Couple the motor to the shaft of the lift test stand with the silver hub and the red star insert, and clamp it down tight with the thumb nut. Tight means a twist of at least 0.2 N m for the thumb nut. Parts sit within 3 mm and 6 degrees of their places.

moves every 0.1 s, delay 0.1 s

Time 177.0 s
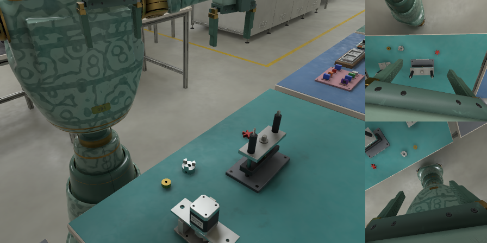C534 R459558421500600500416499446110e405507374 L533566449501600500584499555110e550536516

hold
B502501500
B508503500
R500500500 L500500500 B514506500
B518507500
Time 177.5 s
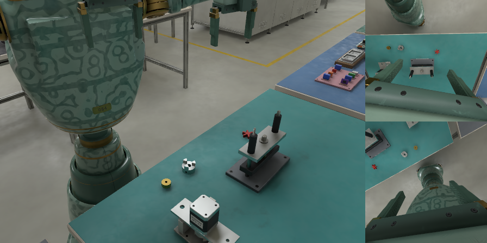C534 R461558419500600500416500446110e407507372 L535566448501600500584499554110e553536514

B517507500
B513506500
hold
hold
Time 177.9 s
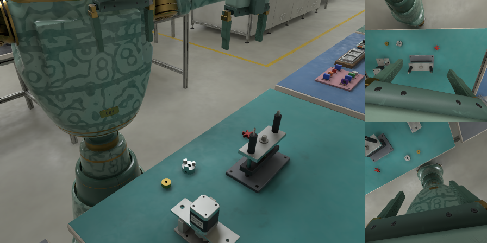C534 R467558416499600500416499446110e412508369 L541567444501600500584499555110e558536510

hold
hold
hold
hold
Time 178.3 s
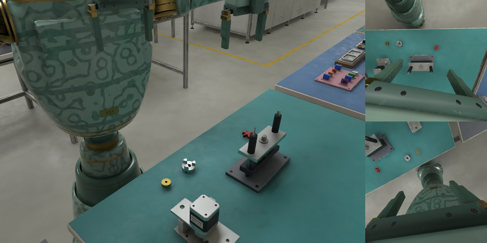C534 R466558416499600500416499446110e412508369 L540566444501600500584499554110e558536510

hold
hold
L495507496500500500497
L490516491500500500491
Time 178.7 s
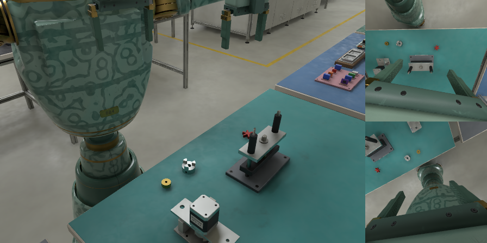C534 R466558416499600500416499446110e412507369 L539568444501600500584499555107e558536510

L485527486
L479534483500500500493
L476540480
L475542478499500500493
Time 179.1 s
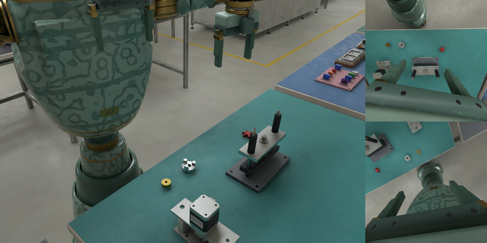C534 R466558416499600500416499446110e412507369 L531582437501600501584499555094e560540502

L475542478
L475542478500500500493
L475542478
L475543478499500499493
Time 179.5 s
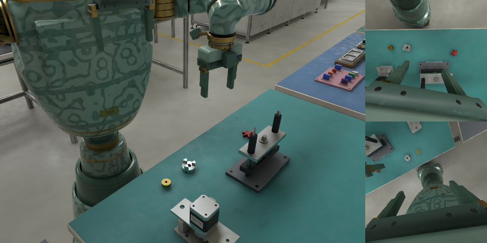C534 R466558416499600500416499446110e412507369 L521600427501600502584499555080e560548488

L475543478
L475543478499501500494
L476543478e489533469
L477544480499500500497
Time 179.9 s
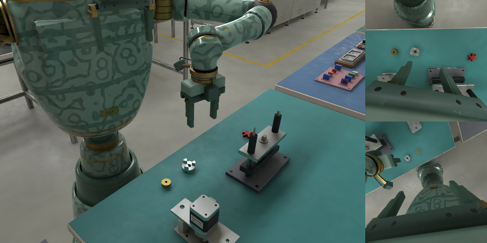C534 R466558416499600500416499446110e412507369 L510618418501600501584499554067e557559473

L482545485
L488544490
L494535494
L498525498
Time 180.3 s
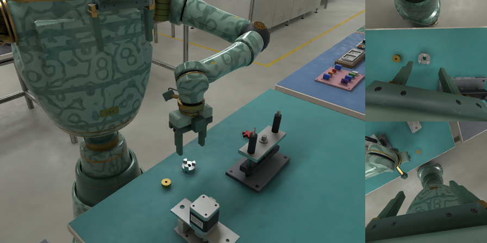C534 R466558416499600500416499446110e412507369 L504636413501600501584499555064e552571467

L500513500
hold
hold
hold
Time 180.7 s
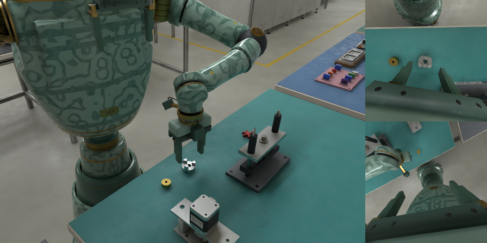C534 R466558416499600500416499446110e412507369 L504640413501600501584499555064e551573467

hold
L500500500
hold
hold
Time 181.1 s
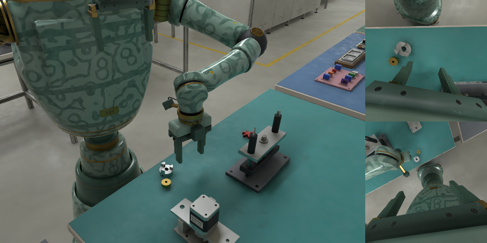C534 R466558416499600500416499446110e412507369 L504640413501600500584499555064e551573467

L493499499500503500500
L485500496500507500500
L474500493500512500500
L466500491500515500500
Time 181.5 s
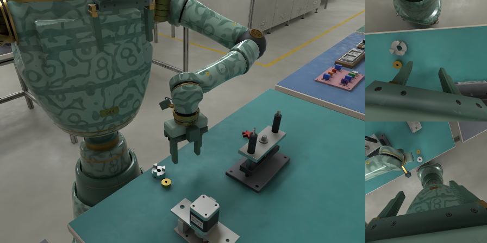C534 R466558416499600500416499446110e412507369 L498640412501600500589499546064e549574463

L467501492499514500500
L476503494499511500500
L486503497500506500500
hold
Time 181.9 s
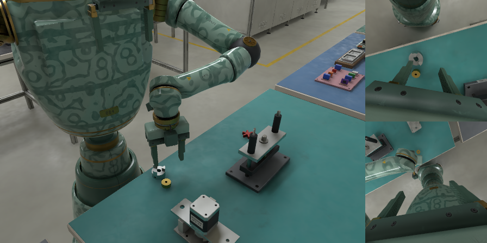C534 R466558416499600500416499446110e412507369 L488641409501600500595499531064e544577454

L499500501500501501500
hold
L500500501500500500500
hold
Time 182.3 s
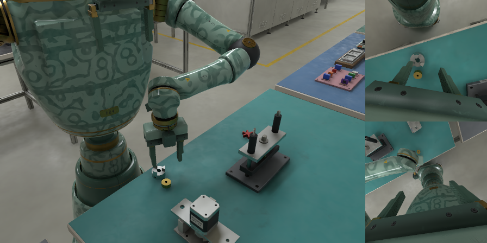C534 R466558416499600500416499446110e412507369 L487641409500600500595500531064e544577455

L499500500500500500497
L496503499
L490507498500499500497
L486514497
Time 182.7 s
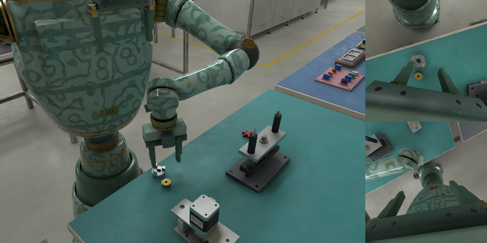C534 R466558416499600500416499446110e412507369 L485642409500600500595500531058e542578453

L485520496
L490521498
L496517500
L499510500
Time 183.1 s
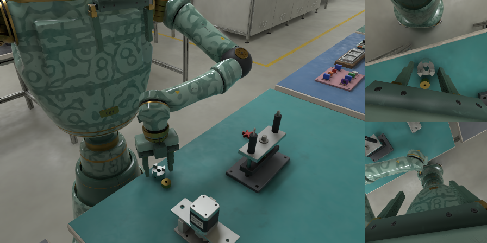C534 R466558416499600500416499446110e412507369 L481651408500600500595500532058e538583452

L499504500
hold
L500499501500499500460
L500499501500499500460
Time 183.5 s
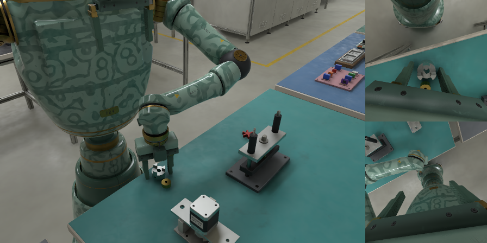C534 R466558416499600500416499446110e412507369 L481652408500600500595500532046e538584452

L500500500500500500460
L500500500499501500490
L500500500499500500490
L500500500500500500490
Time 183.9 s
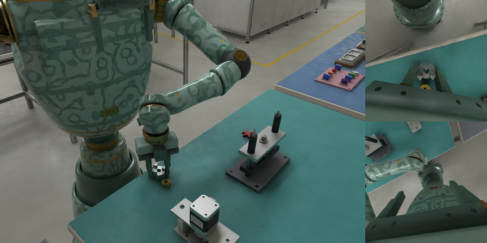C534 R466558416499600500416499446110e412507369 L481652408500600499595500532039e538584452

hold
hold
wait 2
L500490500e502498500
L501479500
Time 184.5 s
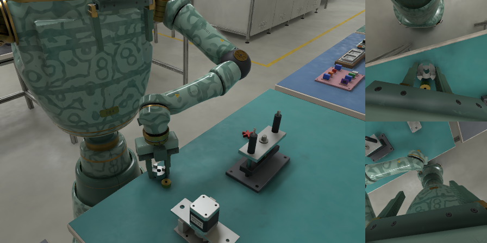C534 R466558416499600500416499446110e412508369 L481651408500600500595500532039e538584452

L504466501500503500500
L509457502500507500500
L520455503501514500500
L530458504501522500500
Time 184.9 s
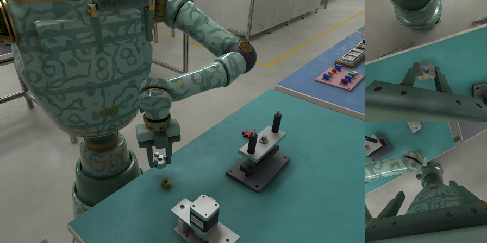C534 R466558416499600500416500446110e412508369 L484636408500600499597500525039e544573453

L538464505501528500500
L544470506501532500500
L547474506501534500500e518490534
L549476506500535499500
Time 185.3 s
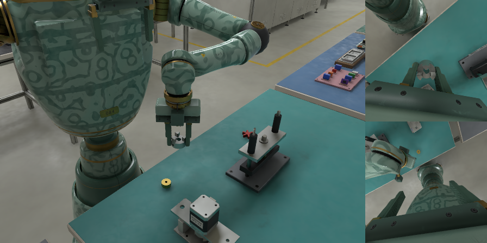C534 R466558416500600500416500446110e412507369 L501622410499600500599501483039e553566465

L549477506500535499500
L549477506500535499500
L549477505500535499500
L549477505500535499500
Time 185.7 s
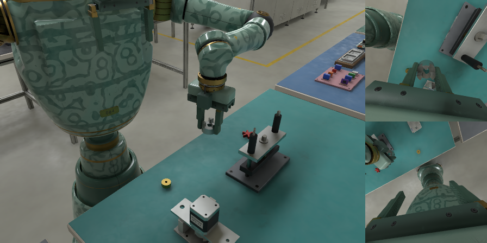C534 R466558416499600500416500446110e412507369 L522612412500600499577500436039e558562478

L548477506500535500500
L549480506500535500500
L549492505500535499500
L546507505500534499500e499515511
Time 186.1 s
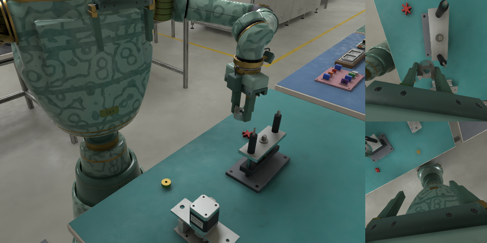C534 R466558416500600500416500446110e412507369 L543604414499600499536500407039e559560485

L534525504500525499500
L521537502499514499500
L509534500499506498500
L502525500
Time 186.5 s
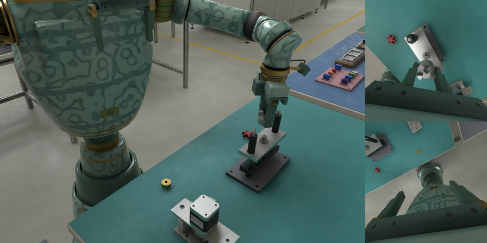C534 R466558416499600500416499446110e412508369 L556613416499600500506500400039e558568488

L498513500
L498504500500500500500
hold
hold
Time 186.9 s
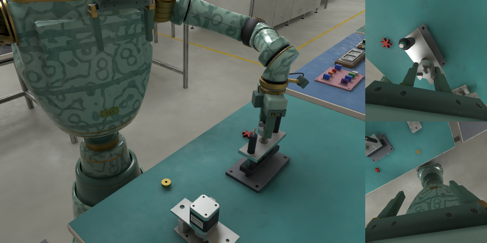C534 R466558416499600500416499446110e412508369 L556620416500600500505500400039e557571488

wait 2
L501503501
L501506502
L501506502
L500505501500500500500
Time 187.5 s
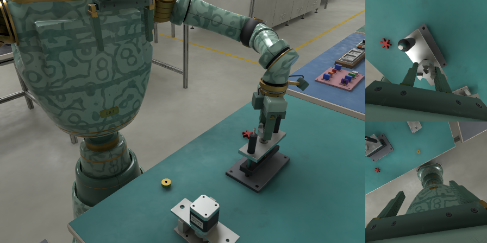C534 R466558416499600500416499446110e412508369 L556622416500600500505500400039e557572489

L500506501
L500508500
L500509500
L499508500
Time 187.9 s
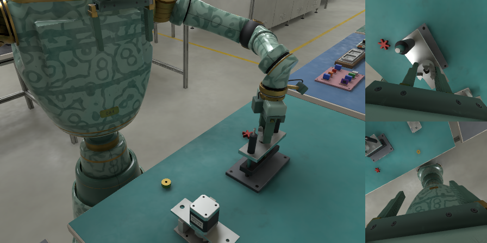C534 R466558416499600500416499446110e412508369 L556626416500600500504500400039e556574489

L499504500
hold
hold
L500502500500501500513
hold
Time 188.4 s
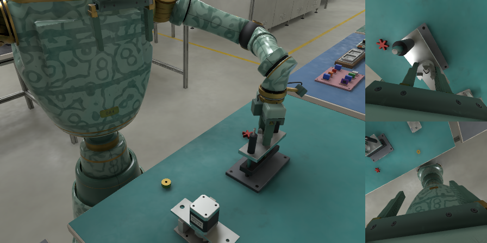C534 R466558416499600500416499446110e412508369 L556626416500600500504500400050e556574489

L499501500500500500500
hold
hold
hold
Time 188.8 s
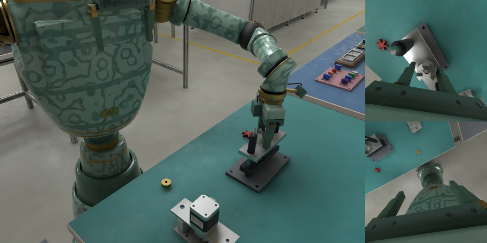C534 R466558416499600500416499446110e412508369 L556627416500600500504500400052e556574489

hold
L500491500
L500481502
L499472510
L498469519500501501505
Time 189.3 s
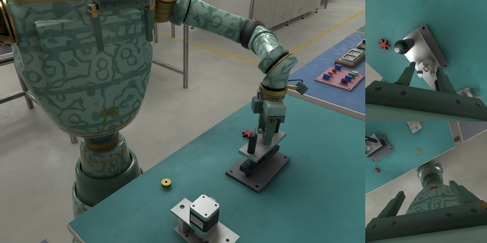C534 R466558416499600500416499446110e412508369 L556622417500600500504500400052e557571490

L497479533
L497493546501502500503
L496502552501503500500
L496506552501503501503
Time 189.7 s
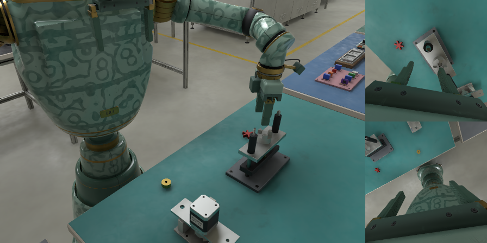C534 R466558416499600500416499446110e412508369 L556615432500600500502500400060e558564507

L496514548500502501500
L497523543500502501500
L498534534
L498541525501501500500
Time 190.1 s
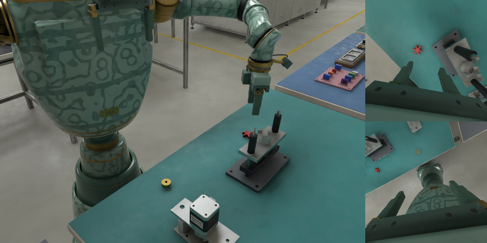C534 R466558416499600500416500446110e412508369 L555622451500600500498500400063e554557524

L499544514
L500542507
L500533502
L499522501
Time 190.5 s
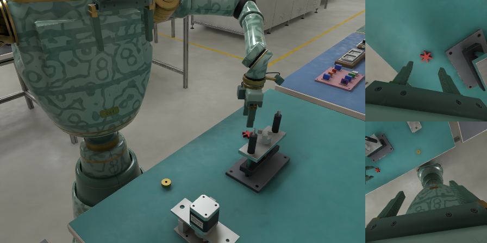C534 R466558416499600500416499446110e412508369 L554641456499600501498501400063e553561524

L500510500
L499503500
hold
hold
L500508500499501500497
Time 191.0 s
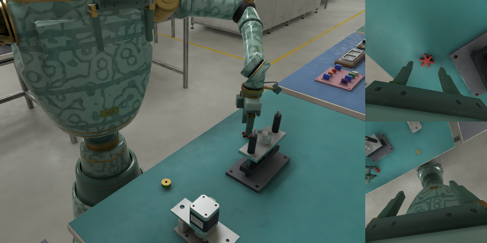C534 R466558416499600500416499446110e412508369 L554645456500600501498501400063e553562523

L501515500
L501518500500500499497
L500515500
L500508500
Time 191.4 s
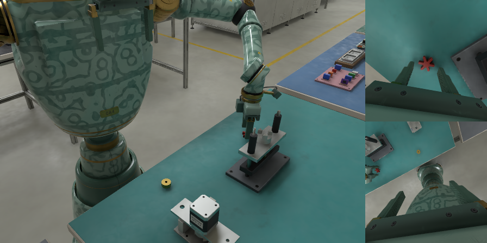C534 R466558416499600500416499446110e412508369 L554651456500600500497500400058e553565522

L500502500
hold
L500499500500500500497
L500499500
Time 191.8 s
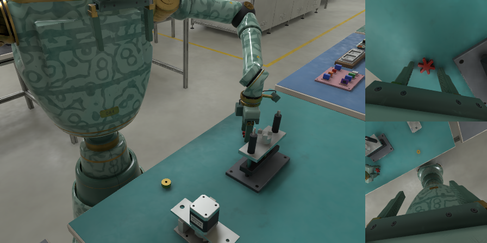C534 R466558416499600500416499446110e412508369 L554652456500600500497500400055e553566522

L500499500500500500497
hold
L500500500500500500497
hold
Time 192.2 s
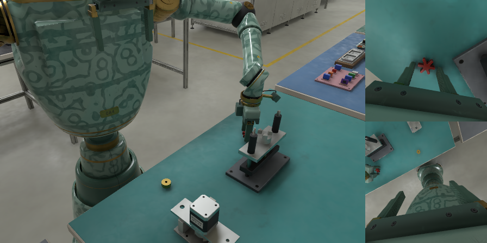C534 R466558416499600500416499446110e412508369 L554652456500600500497500400049e553566522

L499500500499500500497
hold
L500499501500500500497
hold
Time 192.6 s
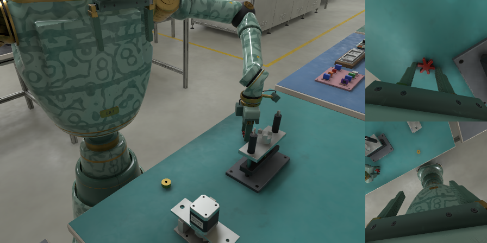C534 R466558416499600500416499446110e412508369 L554652456500600499497499400043e553566522

L500499500500500500497
hold
L500500500500500500497
hold
L500500500500500500497
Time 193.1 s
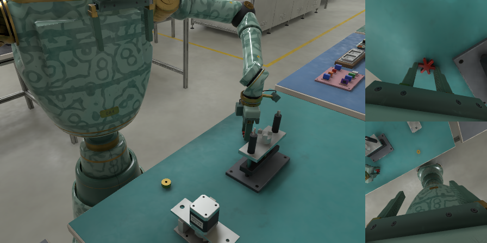C534 R466558416499600500416499446110e412508369 L554652456500600500497500400039e553566522

hold
hold
L499500500500500500497
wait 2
L499490501
L499478501
L500464500
L500456499
